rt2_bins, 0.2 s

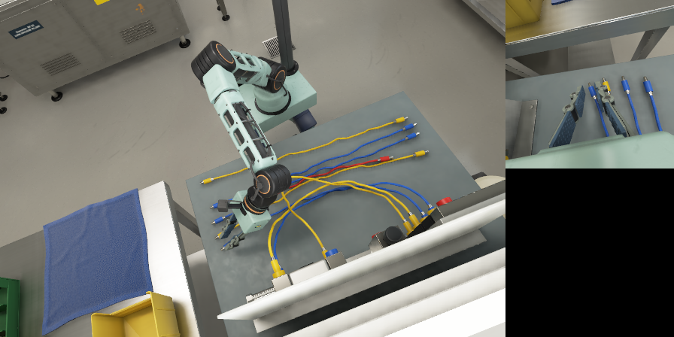R 502 -384 60, -1 -64 -77, -100 1 1, 25. Camera 803 -270 934, -47 5 -88, 45 87 -19

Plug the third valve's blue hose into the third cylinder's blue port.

0 127 128 120 113 127 144 208
